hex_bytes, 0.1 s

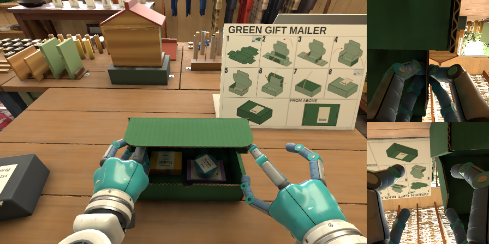R 152 270 185, -9 29 95, -68 -71 15, 80, tips 0 -47 123, 46 0 123, 0 47 123, -47 0 123. L -100 278 239, 0 17 99, -69 72 -12, 3, tips 0 6 122, 9 0 122, 0 -10 122, -6 0 123. Base. Head 0 42. Camera 395, 0 67 74, 100 0 0

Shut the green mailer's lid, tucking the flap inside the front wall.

75981082986D90482E5C5800800800800800800800800800800800800800800800800800800FFC800800800800800800800800800800800800800800800800800
